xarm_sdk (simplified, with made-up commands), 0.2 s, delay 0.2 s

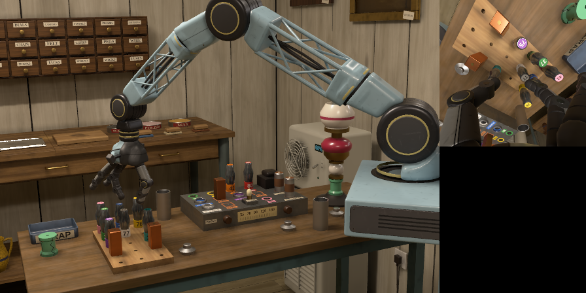R 866 -131 164, 5 -2 -100, 98 -20 6, 50, tips 0 -38 176, 30 125 157, 0 36 178, -30 122 160. Base. Camera 44 1346 669, 33 -92 -21, -94 -33 -3
arm.set_servo_cartesian([865.9, -130.8, 164.4, 176.8, 0.3, 78.6])
arm.set_gripper_position(281)
arm.move_thumb(0.0, -37.9, 175.9)
arm.move_index(30.3, 124.6, 156.7)
arm.move_middle(0.0, 35.7, 178.1)
arm.move_ring(-30.3, 121.6, 159.8)
base.move(0.0, 0.0, 0.0)

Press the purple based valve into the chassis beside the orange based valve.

arm.set_servo_cartesian([899.5, -64.5, 146.8, 176.5, 0.2, 86.4])
arm.move_thumb(0.0, -37.7, 176.1)
arm.move_index(30.3, 124.1, 157.3)
arm.move_middle(0.0, 36.0, 178.1)
arm.move_ring(-30.3, 125.9, 155.6)
